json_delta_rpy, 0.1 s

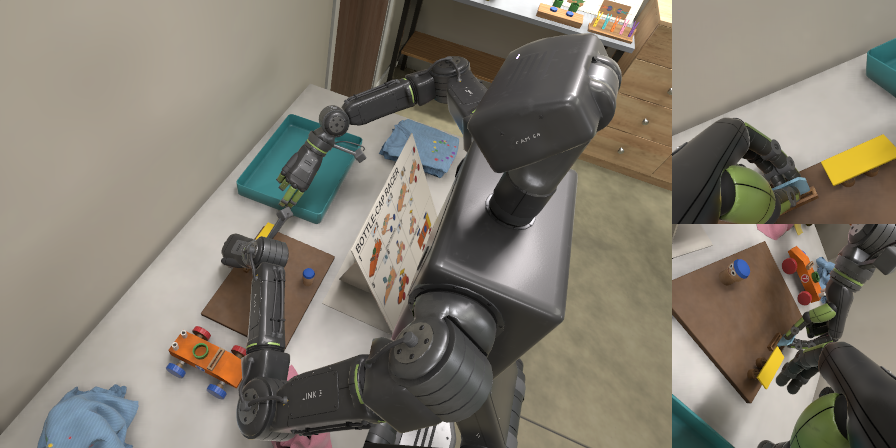R 462 -222 131, 40 0 -91, -9 100 -4, 55, tips 15 12 125, 24 82 125, 6 82 126, -10 40 66, -22 39 60. L 485 -43 60, 0 -34 -94, -100 0 0, 0, tips 15 -41 124, 24 -55 125, 6 -55 125, -10 -40 63, -21 -39 57. Base. Camera 132 454 963, 17 -60 -78, -91 -40 11

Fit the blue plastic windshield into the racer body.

{"left": {"ring": {"ring_x": 0.0, "ring_y": 0.2, "ring_z": -1.3}}}
